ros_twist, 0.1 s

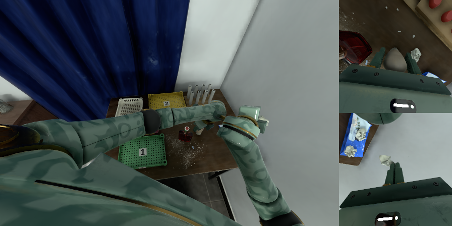R 473 -160 289, 77 -43 -47, 60 24 76, 2. L 509 5 53, 12 17 -98, 82 -58 0, 55. Base. Head 24 53. Camera 127 30 637, 56 24 -79, 40 -92 0

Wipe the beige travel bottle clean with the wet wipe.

right_twist: {linear: {x: 0.000, y: 0.000, z: 0.000}, angular: {x: 0.00, y: 0.00, z: 0.00}}
right_gripper: {position: 0.002}
left_twist: {linear: {x: 0.000, y: 0.000, z: 0.000}, angular: {x: 0.01, y: 0.02, z: 0.00}}
left_gripper: {position: 0.053}
cmd_vel: {linear: {x: 0.000, y: 0.000}, angular: {z: 0.00}}
head: {pan: 0.00, tilt: 0.00}
